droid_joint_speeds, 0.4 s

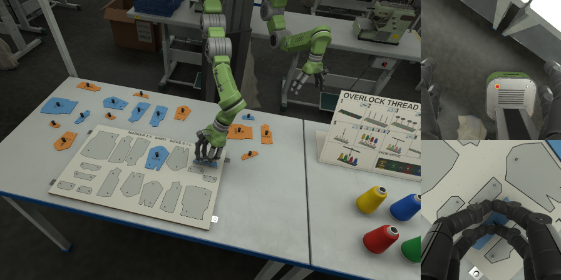R joints 12 49 22 21 128 99 -55, 697 -429 54, 10 -40 -91, -97 -24 0, 0, tips 18 -5 146, 18 8 146, -18 12 147, -18 -12 147. L joints 0 -26 70 81 116 153 -155, 467 195 85, 18 0 -98, 0 -100 0, 126, tips 18 74 147, 18 -74 147, -18 -74 147, -18 74 147. Torso joints 698. Base. Camera 1244 -649 826, -61 27 -75, 34 94 6

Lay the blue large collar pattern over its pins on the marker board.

[0.00, -0.03, -0.01, 0.02, 0.00, -0.03, 0.03, 1.00, 0.000, 0.000, 0.000, 0.000, 0.000, 0.000, 0.000, 0.000, 0.000, 0.000, 0.000, 0.000, 0.00, 0.00, 0.00, 0.00, 0.00, 0.00, 0.00, 0.00, 0.000, 0.000, 0.000, 0.000, 0.000, 0.000, 0.000, 0.000, 0.000, 0.000, 0.000, 0.000, 0.000, 0.000, 0.000, 0.000]
